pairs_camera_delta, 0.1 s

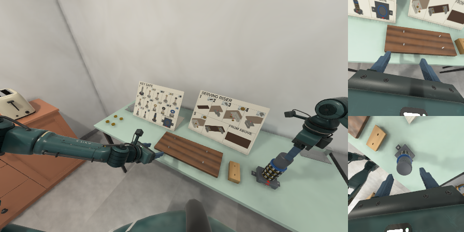R 478 146 464, 1 81 59, 85 -32 42, 70. L -97 169 586, 47 15 87, 79 36 -49, 78. Base. Camera 1403, 0 -80 -60

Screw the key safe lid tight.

R: position x=+31 y=-6 z=-21 rotation rx=-0.1 ry=+0.0 rz=+0.0 | L: position x=+0 y=+0 z=+0 | base forward=+0 left=+0 turn_left=+0.0
